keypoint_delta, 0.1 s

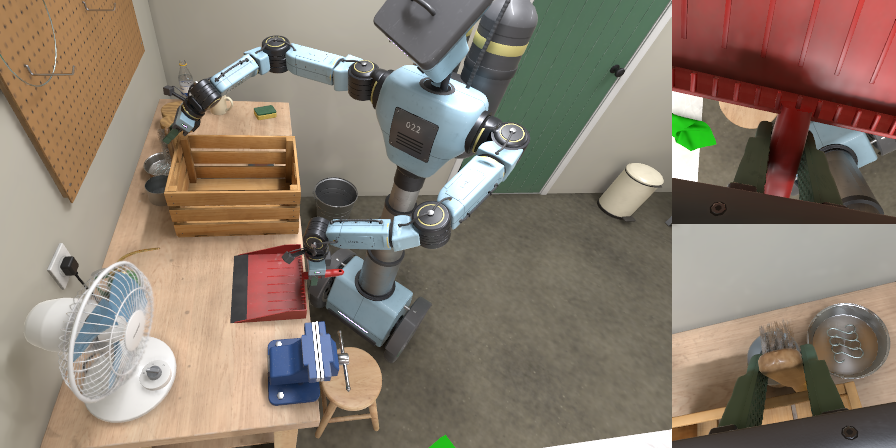R -470 763 1052, -67 74 -8, -12 -1 99, 30. L 36 972 673, 1 100 0, -13 0 99, 22. Camera 1851, 8 73 68, 99 -11 0

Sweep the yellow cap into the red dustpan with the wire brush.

R504500496495498529503498470 L500500500503500479497500521
